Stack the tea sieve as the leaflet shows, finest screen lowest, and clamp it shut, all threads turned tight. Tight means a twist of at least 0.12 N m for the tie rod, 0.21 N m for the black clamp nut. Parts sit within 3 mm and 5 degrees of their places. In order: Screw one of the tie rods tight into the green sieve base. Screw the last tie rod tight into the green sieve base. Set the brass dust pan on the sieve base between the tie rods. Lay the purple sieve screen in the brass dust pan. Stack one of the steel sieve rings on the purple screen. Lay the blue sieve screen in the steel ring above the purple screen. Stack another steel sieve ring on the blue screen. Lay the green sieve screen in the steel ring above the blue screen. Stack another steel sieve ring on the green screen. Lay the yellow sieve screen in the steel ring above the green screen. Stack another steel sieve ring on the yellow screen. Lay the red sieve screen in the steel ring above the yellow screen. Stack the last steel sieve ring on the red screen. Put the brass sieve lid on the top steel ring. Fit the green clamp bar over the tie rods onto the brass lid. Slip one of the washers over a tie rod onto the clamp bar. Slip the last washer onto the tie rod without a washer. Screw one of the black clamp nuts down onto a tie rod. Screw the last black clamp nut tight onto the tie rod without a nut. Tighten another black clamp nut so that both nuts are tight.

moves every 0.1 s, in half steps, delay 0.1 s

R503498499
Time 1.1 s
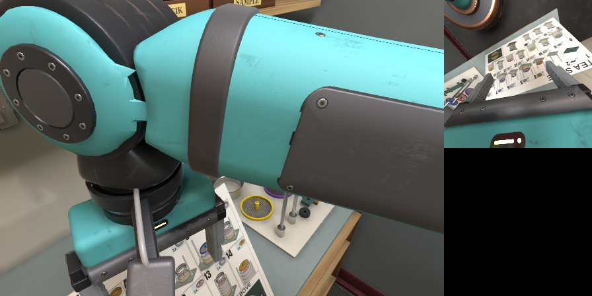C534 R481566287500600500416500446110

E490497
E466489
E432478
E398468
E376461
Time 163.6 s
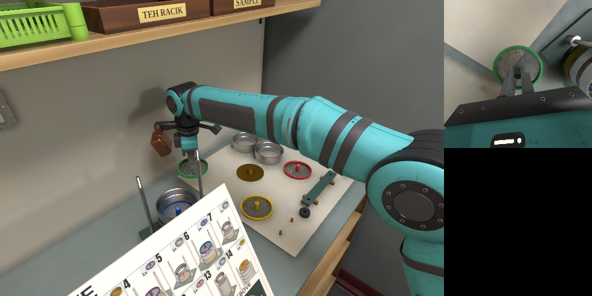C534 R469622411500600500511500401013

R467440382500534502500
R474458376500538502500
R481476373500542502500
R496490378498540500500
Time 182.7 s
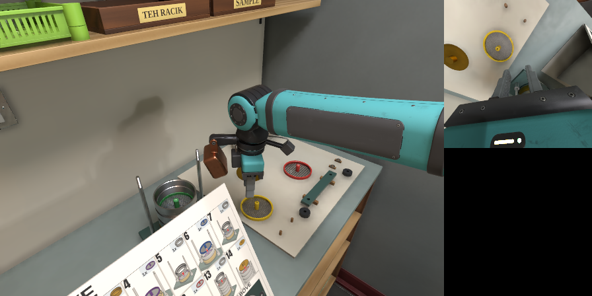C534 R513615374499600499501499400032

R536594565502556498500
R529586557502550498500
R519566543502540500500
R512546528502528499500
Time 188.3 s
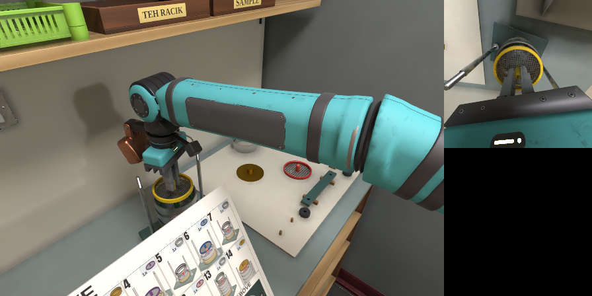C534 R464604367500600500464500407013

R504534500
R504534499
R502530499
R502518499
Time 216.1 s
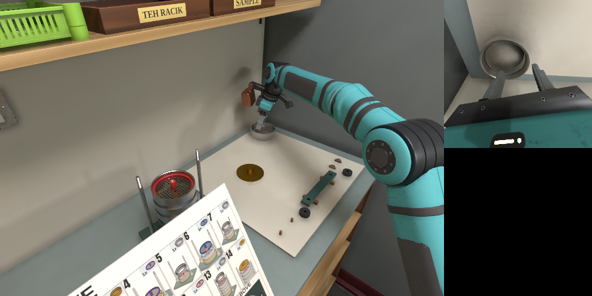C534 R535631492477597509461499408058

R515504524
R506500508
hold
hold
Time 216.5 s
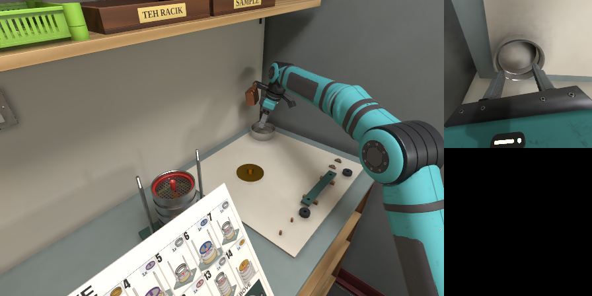C534 R538632497476597510460500408058

hold
R499496498
hold
R498502496
R499512492
R498526490
R498538490
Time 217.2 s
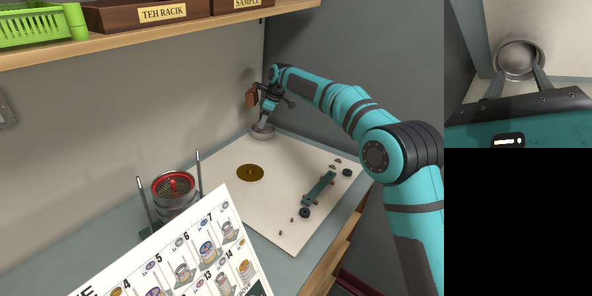C534 R538633496476597510460500408058

R497542493
R498540494
R498526496
hold
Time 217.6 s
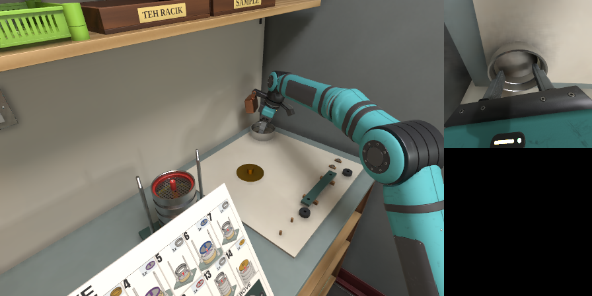C534 R537641496476597510460500408058

R501502497500500500526
R501500497
hold
R499500498
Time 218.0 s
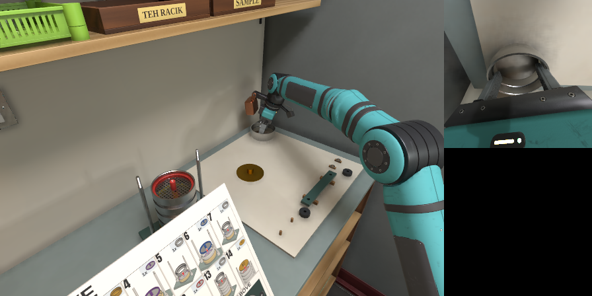C534 R538642495476597510460500408072

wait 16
R499484498
R499468498
R496452491
R489446481
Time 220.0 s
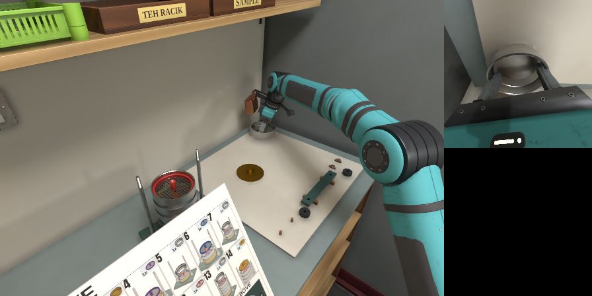C534 R537640496476597510460500408073

R477450462502502504500
R464454442502504505500
R450450415503506507500
R436444395505508506500
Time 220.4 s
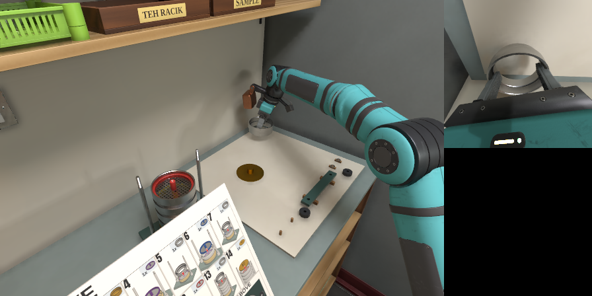C534 R533632489474596511459500409073

R427438379506510508500
R422436373507510510500
R421434372505510511500
R420434370505510511500
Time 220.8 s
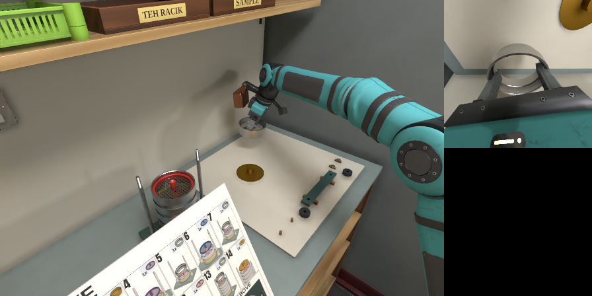C534 R521622469470594516454501411073

R420434371504510512500
R421434370507510512500
R421432370507512512500
R421432370507512512500
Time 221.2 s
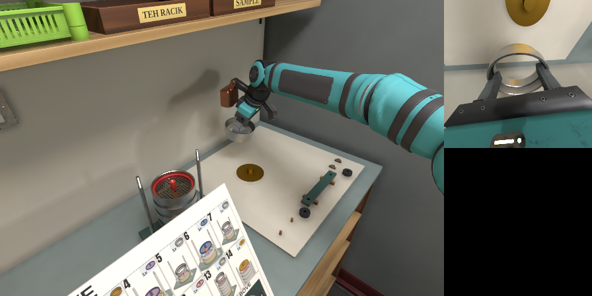C534 R507611448466591521448501415073

R421430373507512512500
R419428376508512512500
R420424378508512512500
R419422381506512513500
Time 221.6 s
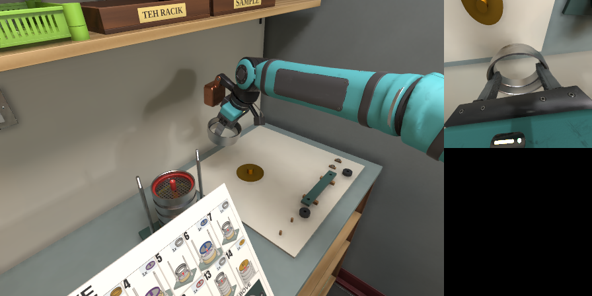C534 R493600426462588529442501419073

R420416385507510512500
R422414391504506509500
R429418401
R435428413
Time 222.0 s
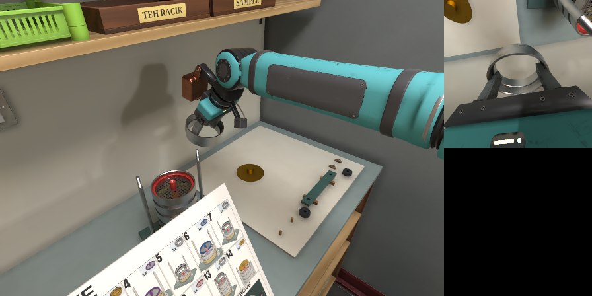C534 R479586407458584534437500422073

R447442425499496498500
R455454431497492497500
R460466432495490494500
R464478429493488491500
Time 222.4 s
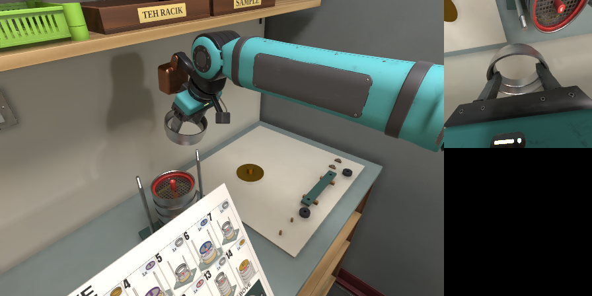C534 R470577394459585533439501421073

R466492425492484489500
R470506422489482485500
R479522424489480484500
R488538427488478482500
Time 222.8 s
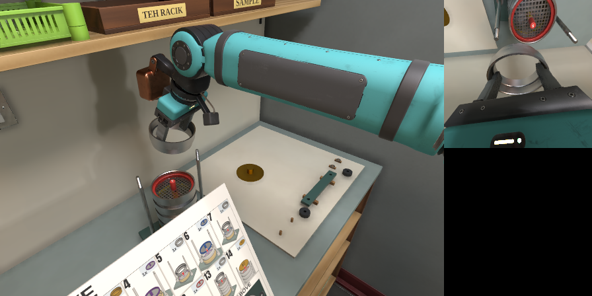C534 R464576381463589525446501416073

R500556434487476480500
R507568443487474477500
R511562456489478479500
R510548471490484485500
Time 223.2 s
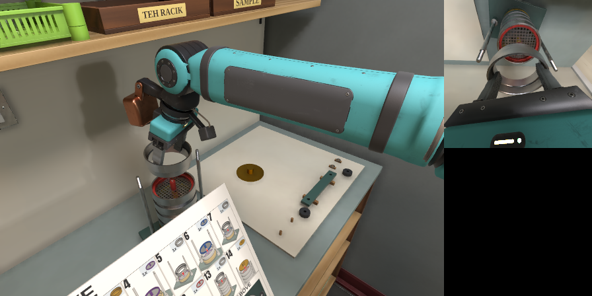C534 R463586370471595514459501409073

R510526483
R505510491497496497500
hold
R502496499
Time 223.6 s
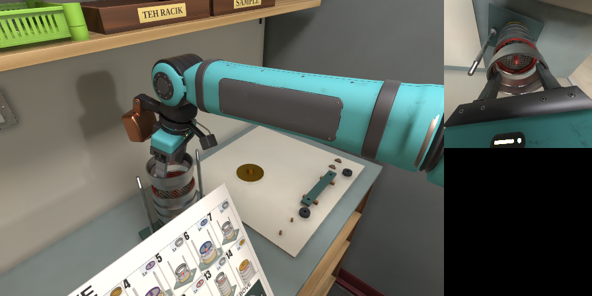C534 R464591367476597509464500407073

hold
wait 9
R504498499
R503508501
R503518503
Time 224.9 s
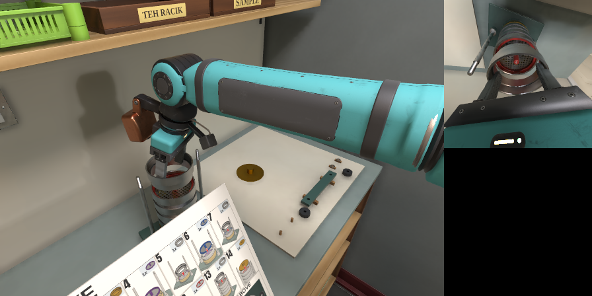C534 R464591367476597509464500407073

R503528503
R503532503
R503532501
R502528499
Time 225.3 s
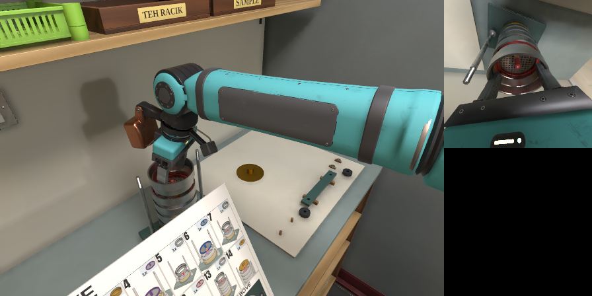C534 R464596368476597509464500407073

hold
R504506499
hold
hold
hold
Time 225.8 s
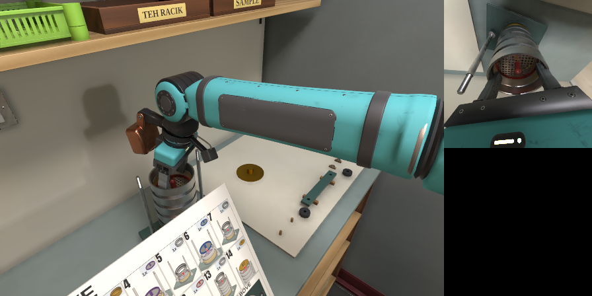C534 R464599368476597509464500407073

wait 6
R502498499500500500490
R502494499502500499490
R502482499502500499490
R504466499
R506450498
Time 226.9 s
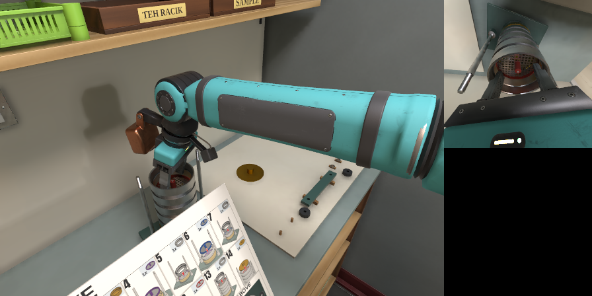C534 R464599368476597510464500407062

R510446498
R523456493500496500500
R543472490500492500500
R572488487501484502500
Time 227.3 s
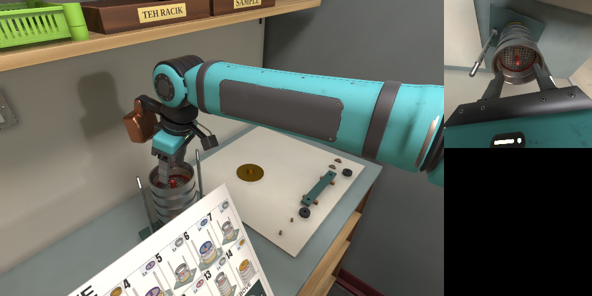C534 R465591368476597510464501407062

R595496493501480502500
R614510512500478500482
R622522532500476500500
R624536560499480498500
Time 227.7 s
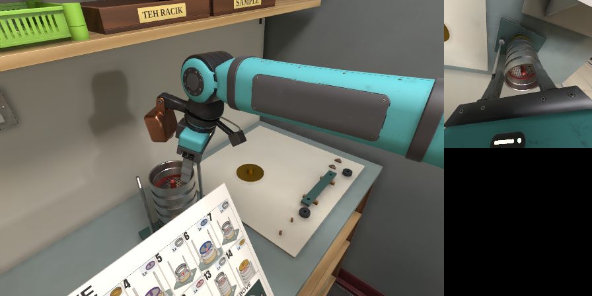C534 R479590367475596507474501403062

R621546581500484500500
R609556599
R596566612
R579576619500504498500
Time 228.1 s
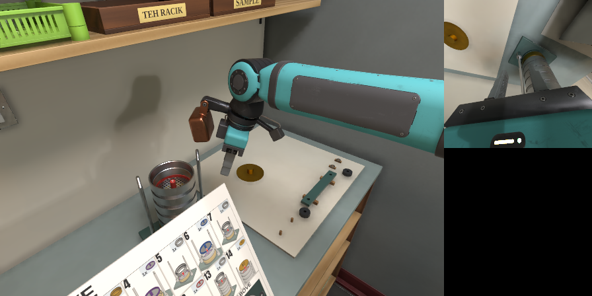C534 R499598379474596504485500401044

R567582623500510498500
R554586627500518498500
R544590628502522498500
R533592628502524500500
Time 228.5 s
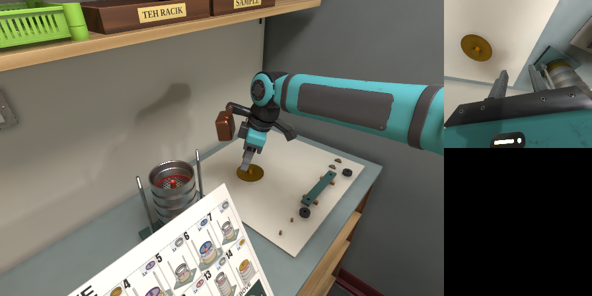C534 R512611400474596505481500402044

R527590623502524500500
R521582608502522499500
R516568591502520499500
R511550568502516499500
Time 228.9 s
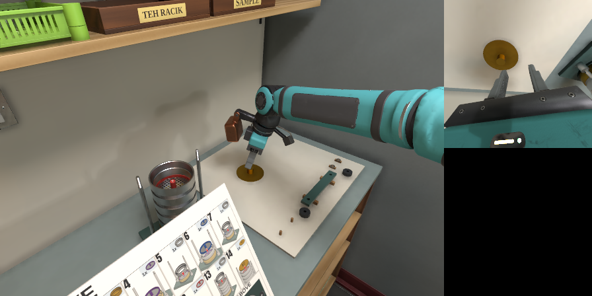C534 R517627421475597508468499405044

R505534547
R502518527502506499500
hold
hold
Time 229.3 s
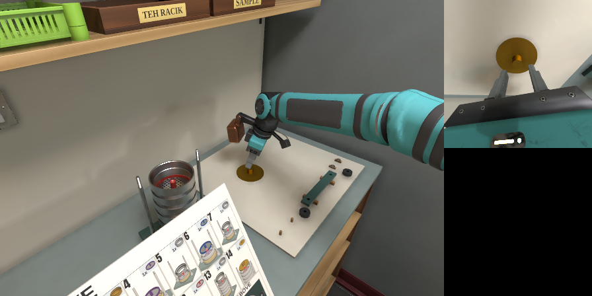C534 R518635431476597510461500408044

hold
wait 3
R498498496
hold
hold
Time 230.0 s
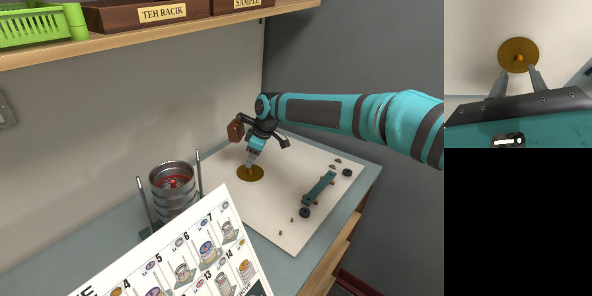C534 R518635431476597511460500408044

hold
R500514496
R499532494
R498544494
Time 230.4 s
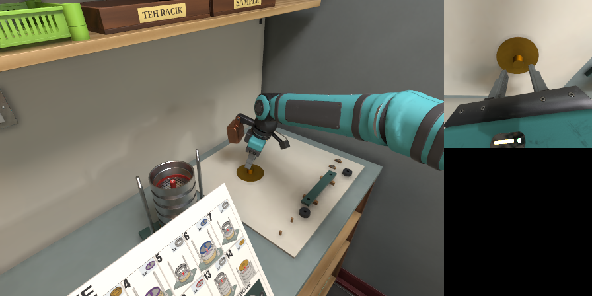C534 R518636431476597511460500408044

R498544494
R498528496
hold
hold
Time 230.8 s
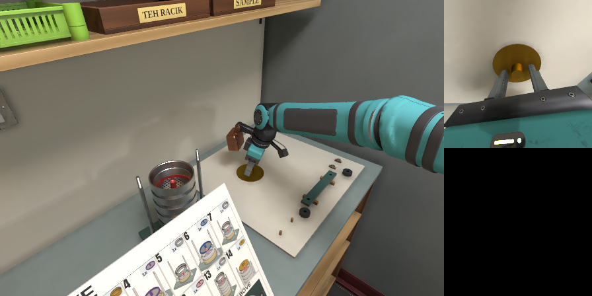C534 R518643430476597511460500408044

R502498499500500500460
R502498499500500500460
R502498499500500500460
R501498497500500500476
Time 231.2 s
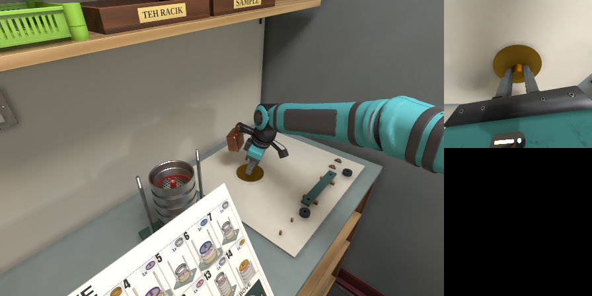C534 R518643430476597511460500408024

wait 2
R499482498
R501466497
R500448491500498500500
R501440482500496500500
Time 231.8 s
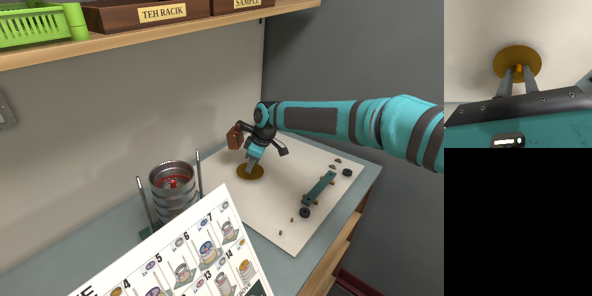C534 R518640430476597510460500408023

R499434463500490500500
R497430442500486500500
R497418417500480500500
R496408399500476500500
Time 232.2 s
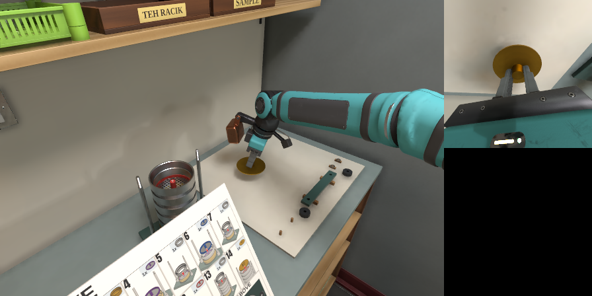C534 R518630424476597509466500406023

R495398387500472500500
R493396381498472501500
R487396377498472501500
R479398376498474500500
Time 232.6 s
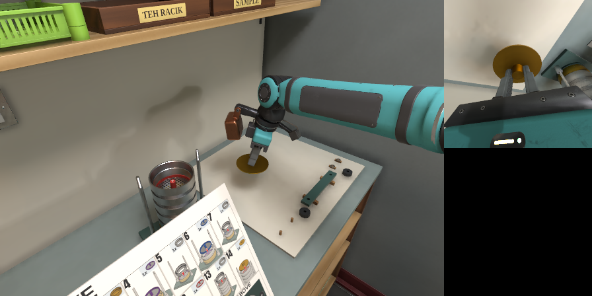C534 R516613405475597505481501402023

R468402376500478500500
R455410375500482500500
R437420378498488500500
R421432384
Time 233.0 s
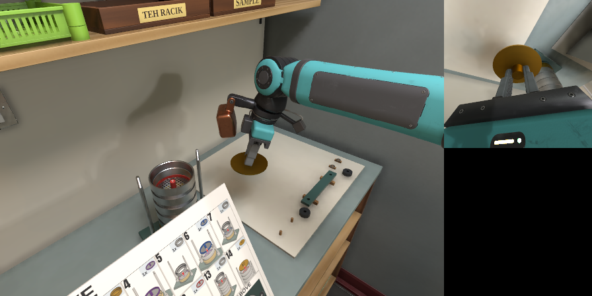C534 R511597384474597503494501400023

R408446399498504500500
R400462415500512500500
R398474433500518502500
R396482450500522502500
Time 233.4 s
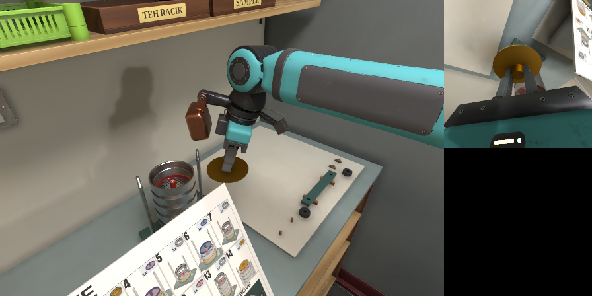C534 R495589367475597503491501400023

R394488469498528502500
R389492489498530502500
R396496511498530502500
R407496526500526502500
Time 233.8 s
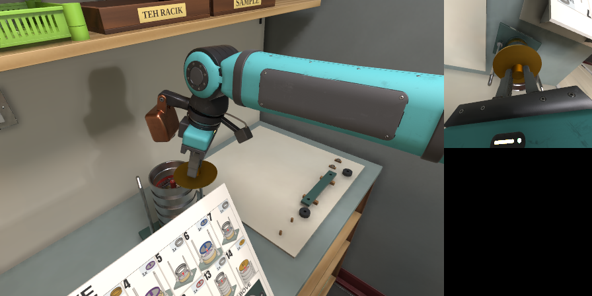C534 R477587362475597506475500403023

R431494528501520502500
R453494524501512502500
R476494515501506502500
hold
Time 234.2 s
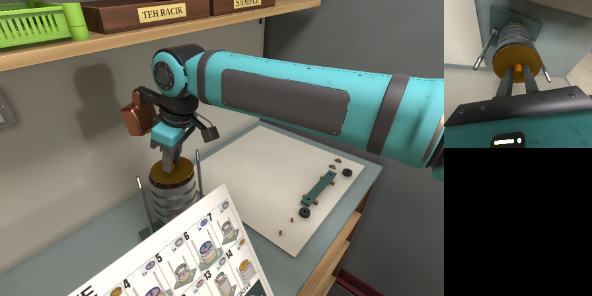C534 R464587367476597509464500407023

hold
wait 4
R506498500
hold
hold
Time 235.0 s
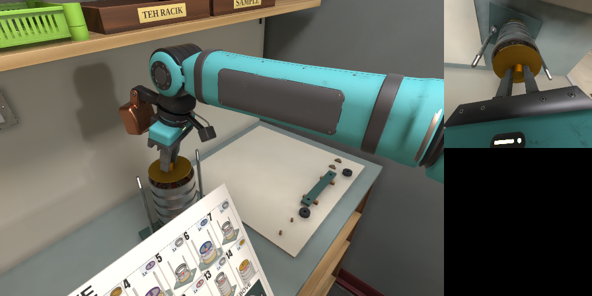C534 R464587367475596509464500407023

hold
hold
R503506501
R501516502
R501528502
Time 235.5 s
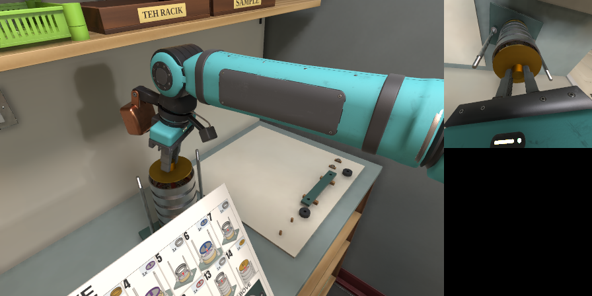C534 R464587368475596509464500407023

R502532499
R504532499
R504526499
R504516499
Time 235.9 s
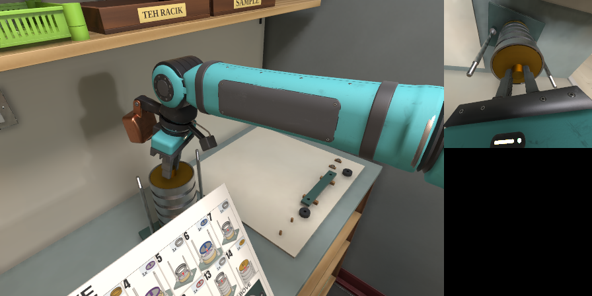C534 R464593368476597509464500407023

hold
hold
hold
hold
R502496499500500500521
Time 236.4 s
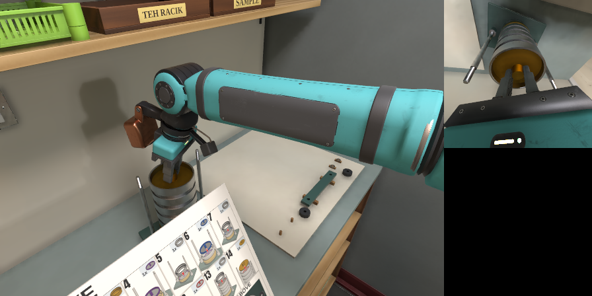C534 R464595368476597509464500407023

R502494499
R502480499
R504466499
R510460498
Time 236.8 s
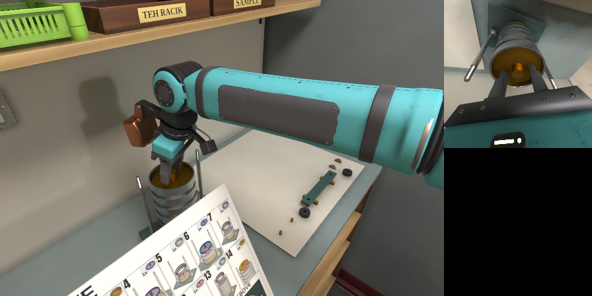C534 R464594368476597509464500407044

R519466495501496502504
R543478490501490504500
R566490483502482506500
R598498484503472509500
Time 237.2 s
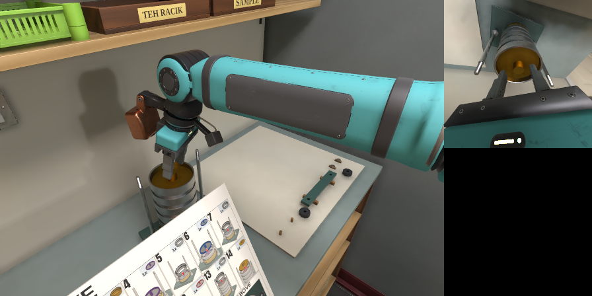C534 R468589367474596509467500406048

R623504489504464513500
R642508503503460518500
R651512518502458520500
R651518535501458522500
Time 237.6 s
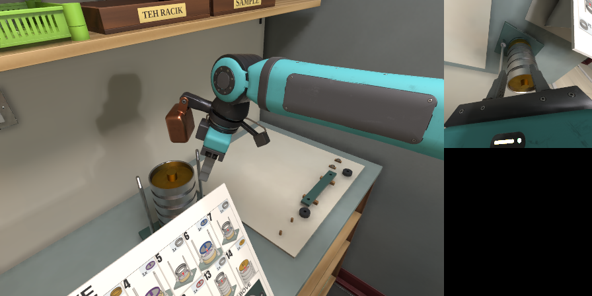C534 R488590366465594505487500401048

R647524548500460522500
R642532560499462522500
R636540566497462522500
R632552570496462520500
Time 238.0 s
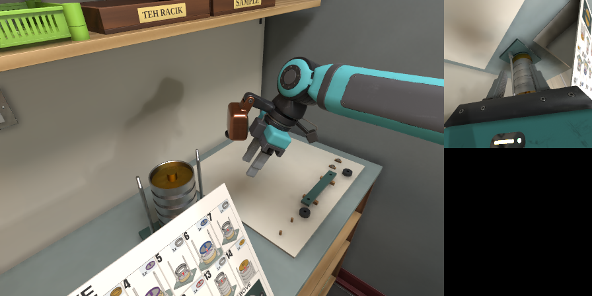C534 R513595374452588495511500401048

R629562569495460520500
R627570567494460517500
R624576564493458517500
R623582562493458515500
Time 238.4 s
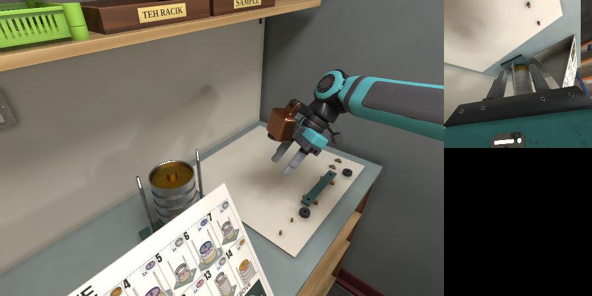C534 R535605386445581480534501406048

R622586562491458512500
R618588558490458511500
R614586554490458510500
R602578548492462509500
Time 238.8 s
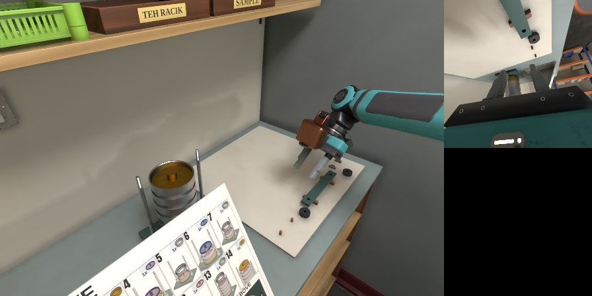C534 R556620396445575463556501417048

R588566539493466507500
R564550529495474503500
R545536519494482500500
R523518511
